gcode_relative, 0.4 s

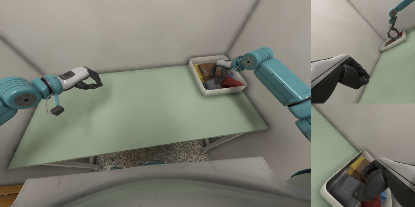R 566 -383 891, 0 -1 -100, 99 11 0, 53, tips 15 13 125, 21 81 126, 4 81 126. L 480 211 986, 36 -30 -88, -67 57 -47, 0, tips 14 -42 123, 22 -50 125, 4 -50 126. Base. Head -5 58. Camera 136 -6 1349, 53 -5 -85, -9 -100 0

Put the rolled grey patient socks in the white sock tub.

T1 G91 G1 X-2.7 Y-1.2 Z21.8 A0.5 B-2.9 C0.2 S52.7
